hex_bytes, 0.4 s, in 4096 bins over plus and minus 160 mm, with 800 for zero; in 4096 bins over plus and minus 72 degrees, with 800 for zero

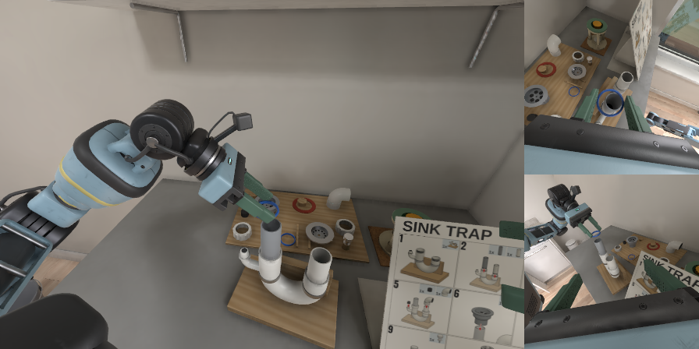R 275 206 147, -68 40 61, 68 4 73, 110. L 7 264 303, 70 71 2, 3 0 -100, 47. Base. Camera 547, 0 55 84, 100 0 0

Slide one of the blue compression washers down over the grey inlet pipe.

8008008008008008000008178658667E97FE8199B8800800800
